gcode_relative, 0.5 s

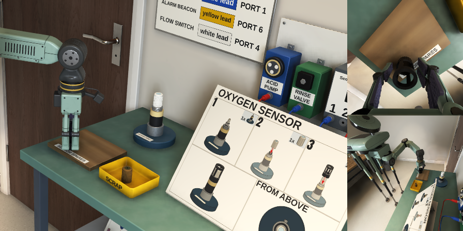R 585 98 40, 0 0 -100, -66 -75 0, 60. Base. Camera -187 -857 688, 72 56 -41, 65 -75 11

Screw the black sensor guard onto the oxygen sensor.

G91 G1 X0.3 Y-0.1 Z-1.2 A0.0 B0.0 C0.0 S20.3
